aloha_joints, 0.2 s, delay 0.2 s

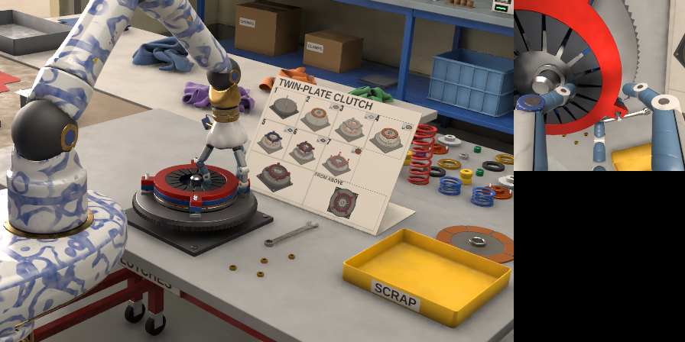R joints -16 40 -17 100 10 38 40, 555 11 101, 6 -7 -100, 71 -70 9, 78, tips 0 -47 147, 41 23 147, -41 24 147. Torso joints 594. Base. Camera -721 -1141 822, 71 60 -37, 66 -75 6
[-0.276, 0.704, -0.289, 1.744, 0.181, 0.662, 0.702, 0.55, 0.000, -0.047, 0.147, 0.041, 0.023, 0.147, -0.041, 0.024, 0.147, 0.594, 0.000, 0.000, 0.000]

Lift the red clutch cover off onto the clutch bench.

[-0.268, 0.708, -0.288, 1.733, 0.181, 0.668, 0.696, 0.47, 0.000, -0.045, 0.146, 0.034, 0.020, 0.147, -0.034, 0.020, 0.147, 0.594, 0.000, 0.000, 0.000]
